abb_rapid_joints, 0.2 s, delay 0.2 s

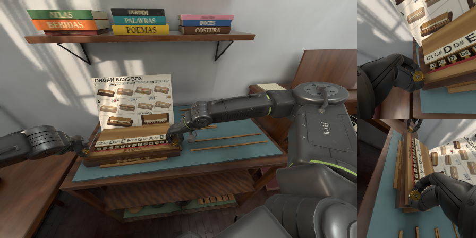R joints 112 62 -120 127 76 -42 27, 448 -160 95, -2 -1 -100, 72 69 -3, 21, tips 13 24 104, 20 56 105, 5 58 104, -8 34 49, -18 34 44. L joints 115 48 -126 112 60 -56 80, 554 206 96, -1 1 -100, -100 -8 1, 21, tips 13 -23 104, 21 -57 106, 4 -57 105, -8 -33 49, -18 -33 44. Torso joints 620. Base. Head -24 40. Camera 132 -33 520, 70 -31 -64, -41 -91 0
T_ROB_R: MoveAbsJ [111.5,62.3,-120.0,127.0,76.0,-42.3,26.9], vmax, fine, tool0;
T_ROB_R: g_MoveTo 20.7;
T_ROB_R: Set_thumb [12.7,23.7,103.8];
T_ROB_R: Set_index [20.0,56.1,104.5];
T_ROB_R: Set_middle [4.8,58.1,104.5];
T_ROB_R: Set_ring [-8.4,34.1,48.6];
T_ROB_R: Set_little [-18.0,33.6,43.6];
T_ROB_L: MoveAbsJ [114.7,47.6,-126.1,111.5,60.2,-56.0,80.2], vmax, fine, tool0;
T_ROB_L: g_MoveTo 21.1;
T_ROB_L: Set_thumb [12.9,-23.3,104.0];
T_ROB_L: Set_index [20.8,-57.5,105.5];
T_ROB_L: Set_middle [4.1,-56.6,105.3];
T_ROB_L: Set_ring [-8.3,-33.3,49.3];
T_ROB_L: Set_little [-17.9,-32.7,44.5];
Set_torso [620.0];
Set_base [0.0,0.0,0.0];
Set_head [-24.0,39.9];

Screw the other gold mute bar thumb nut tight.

T_ROB_R: MoveAbsJ [107.4,50.5,-114.7,134.2,52.9,-77.9,99.6], vmax, fine, tool0;
T_ROB_R: g_MoveTo 5.7;
T_ROB_R: Set_thumb [13.9,41.6,96.9];
T_ROB_R: Set_index [18.7,47.3,101.9];
T_ROB_R: Set_middle [4.7,48.2,101.0];
T_ROB_R: Set_ring [-8.5,34.4,48.5];
T_ROB_R: Set_little [-17.7,33.8,43.3];
T_ROB_L: MoveAbsJ [106.0,55.8,-115.9,99.9,101.3,-39.7,-7.4], vmax, fine, tool0;
T_ROB_L: g_MoveTo 6.1;
T_ROB_L: Set_thumb [13.8,-42.8,97.8];
T_ROB_L: Set_index [18.5,-44.9,102.1];
T_ROB_L: Set_middle [4.5,-45.5,100.9];
T_ROB_L: Set_ring [-8.4,-33.4,48.9];
T_ROB_L: Set_little [-17.9,-33.7,43.5];
Set_base [0.0,-0.1,0.0];
Set_head [-23.9,39.9];
